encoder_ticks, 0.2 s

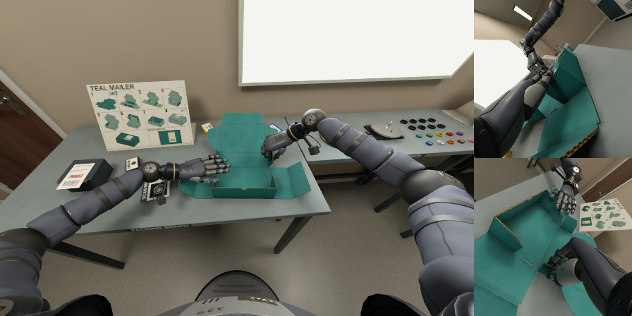R joints 65 41 -68 84 98 -66 -61, 572 -145 919, 15 1 -99, -4 100 0, 3, tips 15 35 125, 21 52 126, 4 53 125, -12 56 121, -28 53 110. L joints 35 52 -56 99 120 -34 -85, 506 108 871, 32 -46 -83, -6 86 -50, 28, tips 56 -103 74, 27 -144 97, 4 -149 107, -18 -144 98, -40 -122 85. Torso joints 701. Base. Head 0 48. Camera 127 -1 1411, 67 0 -74, 0 -100 0
2792,2519,1278,3009,3164,1298,1350,3,15,35,125,21,52,126,4,53,125,-12,56,121,-28,53,110,2451,2635,1415,3177,3409,1657,1078,28,56,-103,74,27,-144,97,4,-149,107,-18,-144,98,-40,-122,85,701,0,0,2048,2047,2593

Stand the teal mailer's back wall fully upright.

2793,2516,1278,3005,3164,1297,1349,0,15,41,125,21,50,126,4,51,125,-12,52,121,-27,52,110,2444,2632,1413,3172,3399,1662,1059,35,64,-97,79,27,-144,97,4,-153,102,-18,-144,98,-40,-123,85,701,0,0,2048,2047,2593
